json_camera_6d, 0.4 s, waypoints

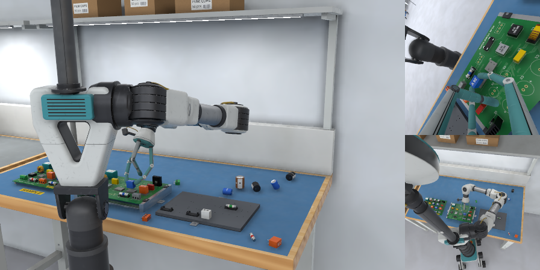R -266 165 1477, -27 90 -35, 32 43 84, 51, tips 0 53 154, 20 10 202, -19 9 201. Base. Camera 599, -2 -97 -25
{"arm": {"position": [-0.266, 0.165, 1.477], "rotation": [-0.908, -0.110, 0.404, 0.324, 0.427, 0.844], "gripper": 0.051, "thumb": [0.000, 0.053, 0.154], "index": [0.020, 0.010, 0.202], "middle": [-0.019, 0.009, 0.201]}, "base": [0.000, 0.000, 0.000]}

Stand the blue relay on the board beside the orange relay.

{"arm": {"position": [-0.266, 0.169, 1.477], "rotation": [-0.908, -0.115, 0.403, 0.316, 0.445, 0.838], "gripper": 0.036, "thumb": [0.000, 0.053, 0.154], "index": [0.014, 0.009, 0.201], "middle": [-0.013, 0.008, 0.200]}, "base": [0.000, 0.000, 0.000]}
